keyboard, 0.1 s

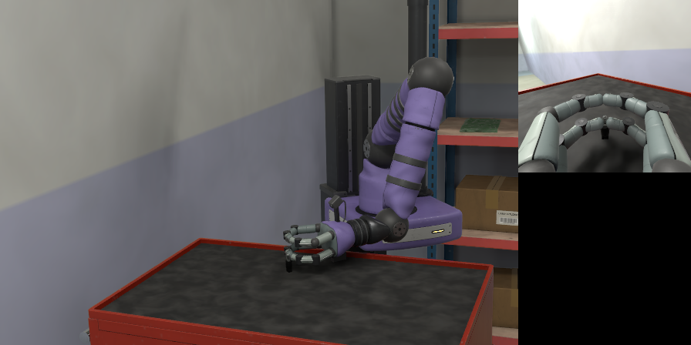R 36 520 1553, -93 5 -36, -36 -1 93, 0, tips 18 -8 130, 18 5 130, -18 10 131, -18 -9 130. Camera 571, -1 22 97, 100 4 0

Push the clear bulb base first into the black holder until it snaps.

> thumb 0 -4 0 index 0 4 0 middle 0 3 0 ring 0 -3 0
